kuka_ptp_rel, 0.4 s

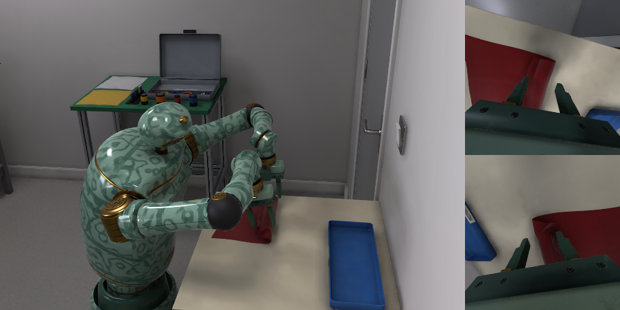R joints 126 11 -92 109 -122 104 151, 483 21 56, 25 2 -97, -97 -8 -25, 53. L joints 123 50 -89 127 135 -114 30, 473 189 60, 11 1 -99, 99 9 11, 53. Torso joints 134. Base. Camera 742 -1263 933, -24 87 -44, 97 25 -3

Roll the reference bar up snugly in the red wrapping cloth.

R: PTP_REL {A1 0.37, A2 -2.42, A3 -0.07, A4 -1.11, A5 -1.29, A6 -0.11, A7 1.45}
L: PTP_REL {A1 -0.41, A2 -5.92, A3 -2.68, A4 -14.94, A5 13.95, A6 -3.82, A7 -6.35}
